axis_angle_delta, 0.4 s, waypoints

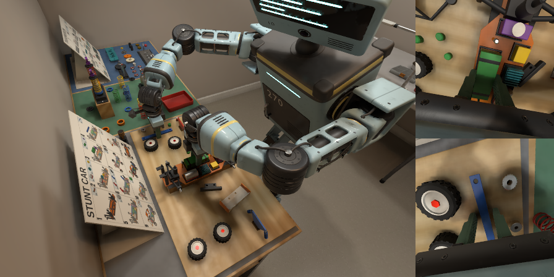R 559 -273 22, 0 -1 -100, 0 -100 1, 32. L 482 -23 75, 1 0 -100, 1 100 0, 33. Base. Camera 708 437 742, -35 -59 -73, -88 47 4

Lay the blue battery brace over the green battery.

right position: 0.0 0.0 -0.1; gripper: 0.0
left position: 0.0 0.0 -0.5; rotation: 0.27 0.96 0.02 0.7; gripper: 4.3
base: 0.0 0.0 0.0
